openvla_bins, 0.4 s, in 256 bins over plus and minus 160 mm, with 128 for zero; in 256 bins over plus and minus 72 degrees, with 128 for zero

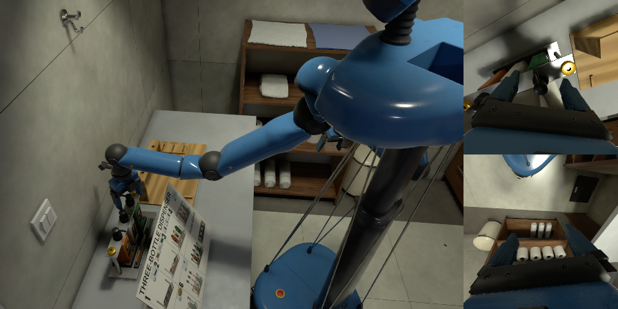R 449 -32 1566, -16 58 80, -97 7 -24, 94. L -382 166 1262, -2 74 67, 61 -52 59, 83. Base. Camera 1979, 2 -74 -67

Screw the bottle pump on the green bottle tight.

128 128 128 128 128 128 255 128 133 132 129 105 107 115 128 128 128
